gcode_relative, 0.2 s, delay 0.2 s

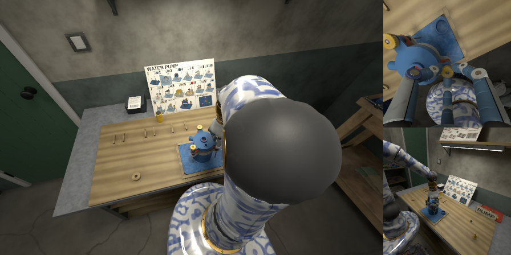R 342 -76 168, 5 -3 -100, -87 -50 -3, 19, tips 0 -17 146, 17 9 147, -13 9 146. Base. Camera 14 131 704, 62 -17 -77, -26 -97 0

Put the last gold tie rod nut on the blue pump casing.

G91 G1 X0.0 Y0.0 Z0.0 A0.1 B0.0 C-1.2 S3.9
M100 (index) -0.8 1.2 0.1
M100 (middle) -0.5 -1.2 0.8
